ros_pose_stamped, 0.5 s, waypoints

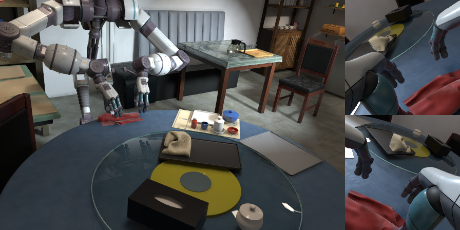R 623 -85 74, 2 20 -98, 100 7 4, 77, tips 21 8 154, 30 109 155, 6 103 155. L 618 62 78, 3 -12 -99, -100 8 -4, 70, tips 21 -15 153, 30 -106 155, 6 -105 154. Base. Camera 2048 -608 794, -76 48 -43, 49 86 9
right_pose: {position: {x: 0.6226, y: -0.0855, z: 0.0741}, orientation: {x: -0.678, y: -0.728, z: -0.082, w: 0.059}}
right_gripper: {position: 0.0771}
right_thumb: {thumb_x: 0.0213, thumb_y: 0.0083, thumb_z: 0.1538}
right_index: {index_x: 0.0296, index_y: 0.1090, index_z: 0.1550}
right_middle: {middle_x: 0.0056, middle_y: 0.1026, middle_z: 0.1546}
left_pose: {position: {x: 0.6177, y: 0.0616, z: 0.0779}, orientation: {x: 0.676, y: -0.734, z: 0.054, w: 0.032}}
left_gripper: {position: 0.0705}
left_thumb: {thumb_x: 0.0214, thumb_y: -0.0146, thumb_z: 0.1533}
left_index: {index_x: 0.0297, index_y: -0.1059, index_z: 0.1549}
left_middle: {middle_x: 0.0056, middle_y: -0.1050, middle_z: 0.1542}
base: {forward: 0.0000, left: 0.0000, turn_left: 0.000}

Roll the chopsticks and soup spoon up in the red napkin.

right_pose: {position: {x: 0.6087, y: -0.0909, z: 0.0728}, orientation: {x: -0.676, y: -0.729, z: -0.096, w: 0.044}}
right_gripper: {position: 0.0478}
right_thumb: {thumb_x: 0.0213, thumb_y: 0.0249, thumb_z: 0.1538}
right_index: {index_x: 0.0296, index_y: 0.0943, index_z: 0.1550}
right_middle: {middle_x: 0.0056, middle_y: 0.0903, middle_z: 0.1547}
left_pose: {position: {x: 0.6050, y: 0.0559, z: 0.0753}, orientation: {x: 0.678, y: -0.732, z: 0.063, w: 0.015}}
left_gripper: {position: 0.0472}
left_thumb: {thumb_x: 0.0214, thumb_y: -0.0228, thumb_z: 0.1523}
left_index: {index_x: 0.0297, index_y: -0.0935, index_z: 0.1550}
left_middle: {middle_x: 0.0057, middle_y: -0.0941, middle_z: 0.1543}
base: {forward: 0.0001, left: 0.0001, turn_left: 0.000}
